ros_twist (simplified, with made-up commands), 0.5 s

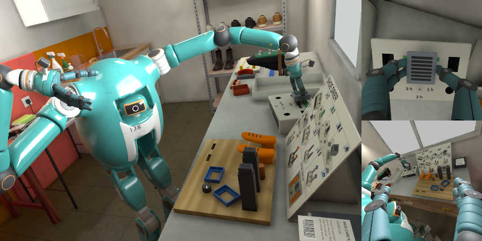R 295 -225 445, 54 76 -37, 68 -65 -34, 126, tips 0 -75 146, 12 74 147, -12 74 147. L 568 573 127, 16 13 -98, 61 -79 0, 52, tips 0 34 145, 12 -35 146, -12 -35 146. Base. Camera 1030 -527 644, -69 57 -44, 70 69 -20

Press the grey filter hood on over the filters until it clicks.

right_twist: {linear: {x: 0.000, y: 0.000, z: 0.000}, angular: {x: 0.00, y: 0.00, z: 0.00}}
right_gripper: {position: 0.126}
right_thumb: {thumb_x: 0.000, thumb_y: 0.000, thumb_z: 0.000}
right_index: {index_x: 0.000, index_y: 0.000, index_z: 0.000}
right_middle: {middle_x: 0.000, middle_y: 0.000, middle_z: 0.000}
left_twist: {linear: {x: 0.001, y: 0.001, z: -0.017}, angular: {x: 0.01, y: 0.02, z: 0.00}}
left_gripper: {position: 0.037}
left_thumb: {thumb_x: 0.000, thumb_y: 0.000, thumb_z: 0.000}
left_index: {index_x: 0.000, index_y: 0.000, index_z: 0.000}
left_middle: {middle_x: 0.000, middle_y: 0.000, middle_z: 0.000}
cmd_vel: {linear: {x: 0.000, y: 0.000}, angular: {z: 0.000}}
